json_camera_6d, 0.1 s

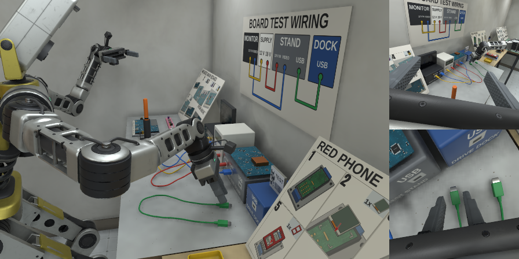R 78 184 792, 43 87 25, -13 34 -93, 31. L -304 -316 1239, 76 28 -59, -65 38 -66, 110. Base. Camera 480, 0 -94 -34
{"right": {"position": [0.078, 0.184, 0.792], "rotation": [0.891, -0.371, -0.263, -0.135, 0.336, -0.932], "gripper": 0.031}, "left": {"position": [-0.304, -0.316, 1.239], "rotation": [-0.037, -0.881, -0.471, -0.651, 0.379, -0.658], "gripper": 0.110}, "base": [0.000, 0.000, 0.000]}

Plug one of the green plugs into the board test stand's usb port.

{"right": {"position": [0.077, 0.200, 0.798], "rotation": [0.891, -0.370, -0.262, -0.134, 0.337, -0.932], "gripper": 0.031}, "left": {"position": [-0.304, -0.316, 1.239], "rotation": [-0.037, -0.881, -0.471, -0.651, 0.379, -0.658], "gripper": 0.110}, "base": [0.000, 0.000, 0.000]}
